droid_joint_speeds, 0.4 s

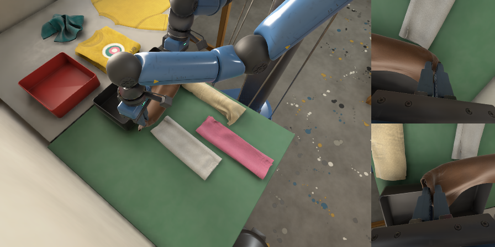R joints -23 -7 127 0 -101 85, 410 -78 928, 29 12 -95, 84 45 31, 10. L joints -20 35 70 0 -105 -42, 602 23 928, 0 -1 -100, 88 47 -1, 9. Torso joints 715. Base. Camera 694 354 1503, -29 -37 -88, -79 61 1

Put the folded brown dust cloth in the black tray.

[0.00, 0.00, 0.00, 0.00, 0.00, 0.00, 0.91, 0.00, 0.00, 0.00, 0.00, 0.00, 0.00, 0.92, 0.000, 0.000, 0.000, -0.451]
